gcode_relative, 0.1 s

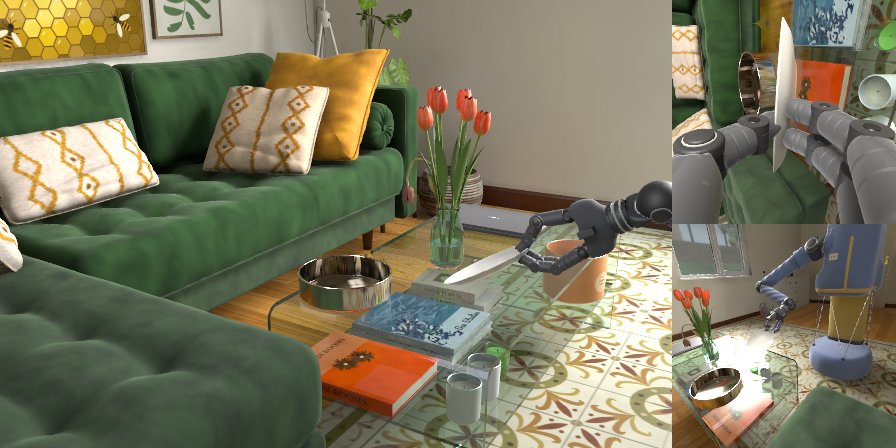R 628 -263 163, 86 0 -51, -51 0 -86, 0, tips 0 -12 177, 15 10 177, -15 10 177. Camera 210 1015 627, 54 -78 -30, -82 -57 -2

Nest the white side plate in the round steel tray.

G91 G1 X20.5 Y4.2 Z6.8 A0.0 B0.0 C0.0 S0.4
